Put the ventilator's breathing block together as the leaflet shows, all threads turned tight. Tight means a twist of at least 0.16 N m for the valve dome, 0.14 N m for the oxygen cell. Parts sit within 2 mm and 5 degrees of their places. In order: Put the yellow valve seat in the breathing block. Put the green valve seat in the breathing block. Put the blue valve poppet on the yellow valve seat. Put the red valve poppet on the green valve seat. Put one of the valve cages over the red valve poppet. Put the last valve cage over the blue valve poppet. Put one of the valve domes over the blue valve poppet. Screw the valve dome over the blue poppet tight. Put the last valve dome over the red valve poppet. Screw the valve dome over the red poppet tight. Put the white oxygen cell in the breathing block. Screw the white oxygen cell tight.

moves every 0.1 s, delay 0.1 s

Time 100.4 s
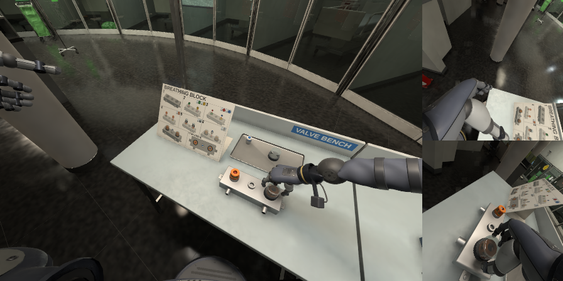C547 R561643317500600500412500547039t515510624i515584626m506543574r490540566l479539559e629545266 L409539327535566567590457495096t515512623i521394624m504394625r487393622l472396602e367525236

R500500499500470500500e503532496 Le500500501
R501500499500463500500 Le501497498
R500500500500456500500
R499500500500451500500
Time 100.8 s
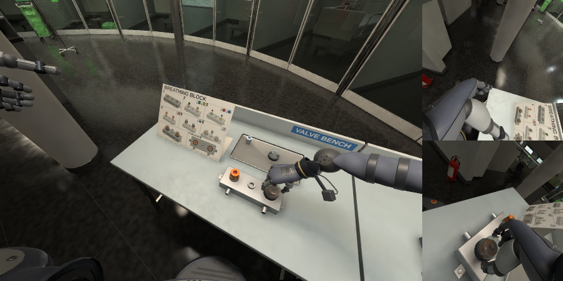C547 R561643317501600500400501508039t515510624i515584626m506543574r490540566l479539559e629556266 L409539327535566567590457495096t515512623i521394624m504394625r487393622l472396602e367525237

R499500500500449500500e477507534
R500500500500451500500
R500500500499467500500
hold
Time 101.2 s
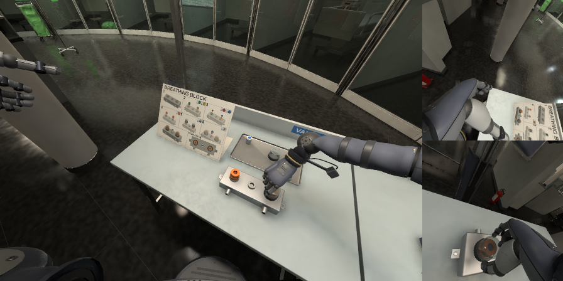C547 R560643317499600500425500434039t515510625i515584626m506543574r490540566l479539559e619561281 L409539327535566567590457495096t515512623i521394624m504394625r487393622l472396602e368525236

hold
hold
Rt501503500i500497500
Rt501504500i500495500
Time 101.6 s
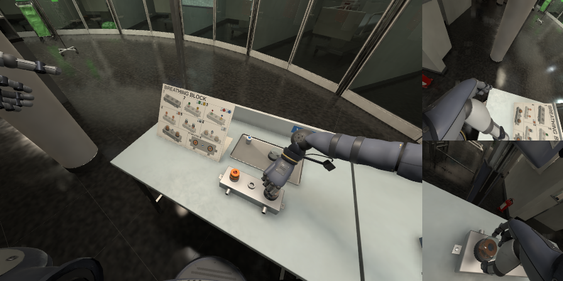C547 R560643317500600499428499430039t515510625i515584626m506543574r490540566l479539559e618561282 L409539327535566567590457495096t515512623i521394624m504394625r487393622l472396602e367525236

Rt500504500
Rt500504500i500495500
Rt500504500i500495500
Ri500495500
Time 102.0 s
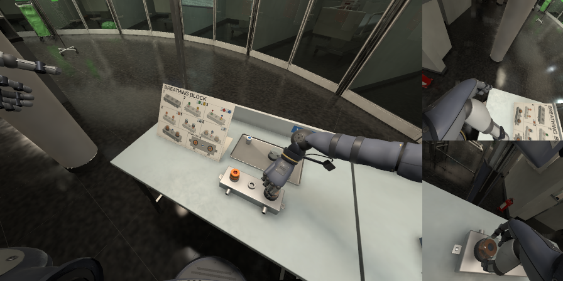C547 R560643317500600499428500431030t515515625i515577626m506543574r490540566l479539559e618561282 L409539327535566567590457495096t515512623i521394624m504394625r487393622l472396602e367525236

Rt500499500i500499500
Rt500504499i500495499r500500499l500500499
Rt501509499i501491499m500500497r500500497l500500497
Rt501510499i501490499
R501499500501502500500t500510499i501489499m500500497r500500497l501501497
R501500500501519500500i501489498m500500497r500500497l501501498e510495489
R500500500500539500500m500500497l501501498
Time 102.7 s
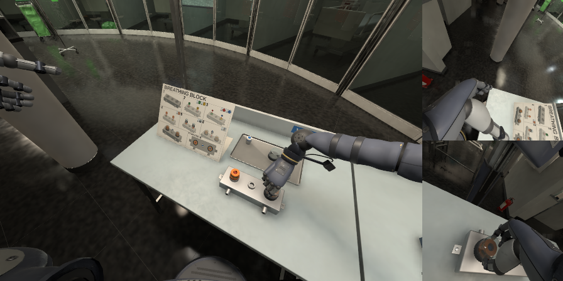C547 R560643317500600500427500431029t515516624i515576626m506543571r490540563l479539556e619560281 L409539327535566567590457495096t515512623i521394624m504394625r487393622l472396602e368525236

R501500500500550500500t501510499m500500497r500500497l500500498
R501500500500552500500m500500497r500500497l500500498e523492465
R501500500500546500500
R501500500501539500500t502509499m500500497r500501497l500501498
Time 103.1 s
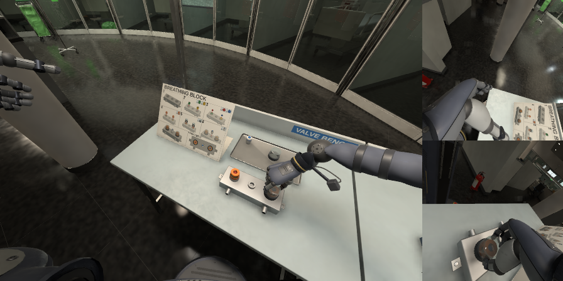C547 R560643317501600499400501500028t514517624i515576625m506544567r490540559l479540553e629556266 L409538327535566567590457495096t515512623i521394624m504394625r487393622l472396602e367525236

R501500500501536500500e507484487 Le500499500
R500500500500530500500
R500500500500525500500m500501498r499501499l500501499e503493494
R500500500500522500500e506507489
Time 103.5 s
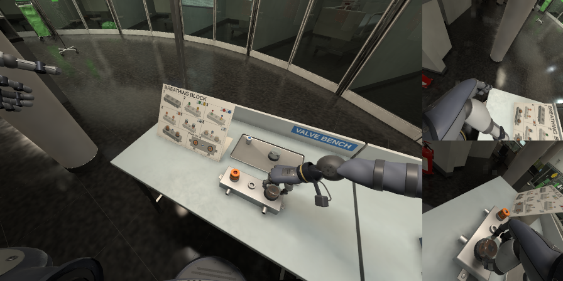C547 R561643317501600500412501547028t515516624i515576625m506544564r490541557l478541552e631552262 L409539327535565567590457495096t515512623i521394624m504394625r487393622l472396602e368525236

R500500499500522501500
R500500499500524500500m500501499r500502499e507523481
R500500499500530499500
R501500500500535500500
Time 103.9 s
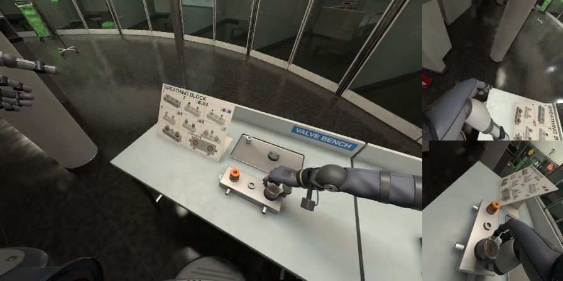C547 R560643316500600499434501575029t514516624i515576625m506545563r490542556l478542551e634560255 L409539327535566567590457495096t515512623i521394624m504394625r487393622l472396602e367525236

R501500500500539500500
R501500500500546499500
R501500500501551499500
R500500500501552500500
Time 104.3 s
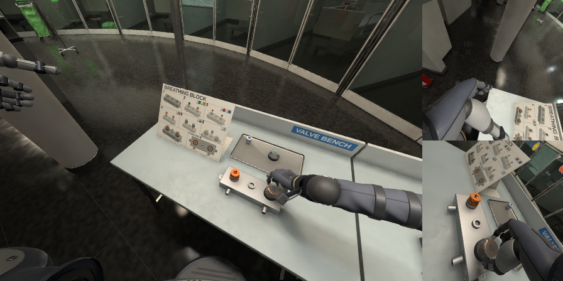C547 R561643317500600499481501598029t515516624i515576625m506545562r490543556l478542551e633568256 L409539327535566567590457495096t515512623i521394624m504394625r487393622l472396602e367525236

R500500500500553500500e473528537
R500500500500553499500
R500500500499552499500
R500500499499552499500e465524531
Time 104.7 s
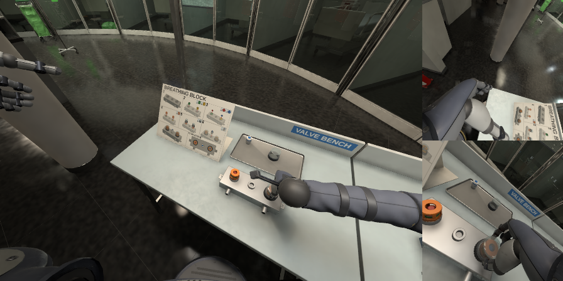C547 R561643317499600501556500583030t515516624i515575625m506545562r490543556l478542551e622580269 L409539327535566567590457495096t515512623i521394624m504394625r487393622l472396602e367525236

R500500499499552499500e467502537
R500500499499552499500e471479542
R500499500498543499500e478476533
R500499500498523499500
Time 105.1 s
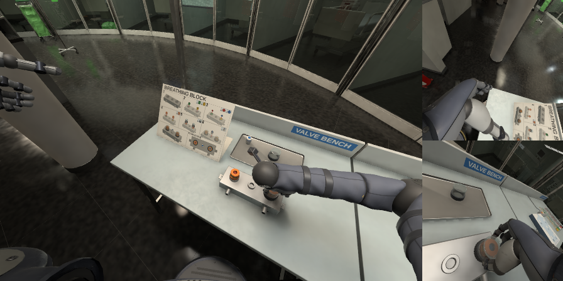C547 R561643317499600501598501520030t514516624i515575625m506545562r490543556l478542551e609582284 L409539327535566567590457495096t515512623i521394624m504394625r487393622l472396602e367525236

Rt503511499
hold
hold
Rt501506499i500495499
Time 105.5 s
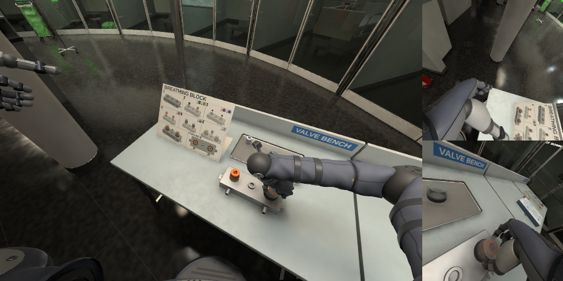C547 R561643317500600500600500500030t515515624i515575625m506545562r490543556l478542551e607579288 L409539327535566567590457495096t515512623i521394624m504394625r487393622l472396602e367525236

Rt499501500i500499500
Rt499499500i500501500
Rt499497500i500503500
Rt500496500i500504500
Rt500495500i500506500m500499502r500499502l500499501
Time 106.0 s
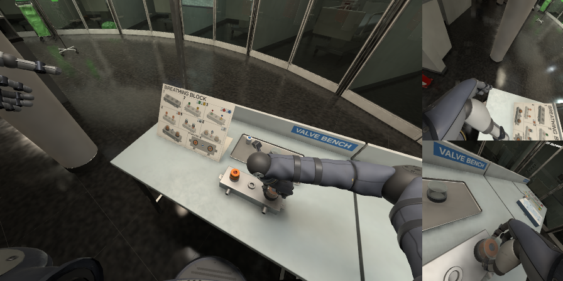C547 R561643317500600500600500500033t514514624i515577625m506545562r490543556l478542551e607579288 L409539327535566567590457495096t515512623i521394624m504394625r487393622l472396602e367525236

Rt501497500m500498507r500497503l501498503
Rt501499500m500498507r500498507l501498506
Rm500499507r500500505l500499504
Rm500500505r500500503
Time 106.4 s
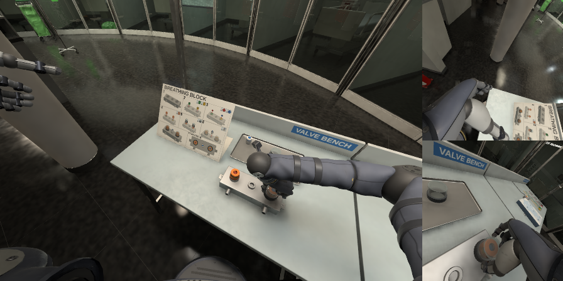C547 R561643317500600500600500500038t515510624i515583625m506543569r490541561l479540555e607579288 L409539327535566567590457495096t515512623i521394624m504394625r487393622l472396602e367525236

R500500500500490500500m500500504r500500502l500500502
R500500500500470500500r500500502e511486496
R500500500500454500500r500500502
R500500499500449500500r500500502l500500502e524477485
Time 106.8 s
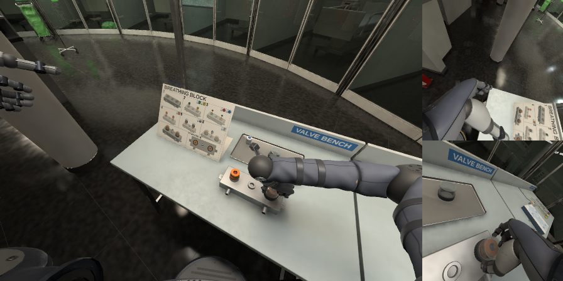C547 R561643317500600500595500530038t515510624i515583625m506543573r490541564l478540558e611574286 L409539327535566567590457495096t515512623i521394624m504394625r487393622l472396602e368525236

R501500499500449500500m500501501
R500499500500449500500r500499501e530476473
R500499500500448501500r500499501l501499501
R500500500500448501500e529477462
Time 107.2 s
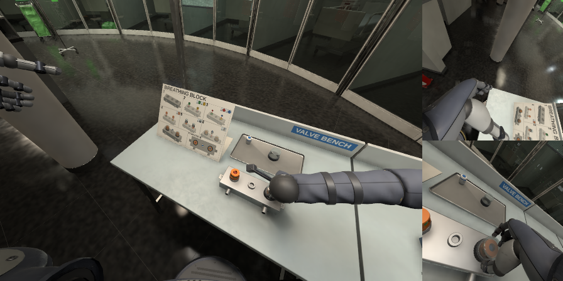C547 R561643317501600500555500583038t515510624i515583625m506544574r490541565l478540559e620567279 L409539327535565567590457495096t515512623i521394624m504394625r487393622l472396602e367525236

R500500499500449500500
R500500499500449500500e519477469
R500500500500449501500
R499500501499449501500e500465499
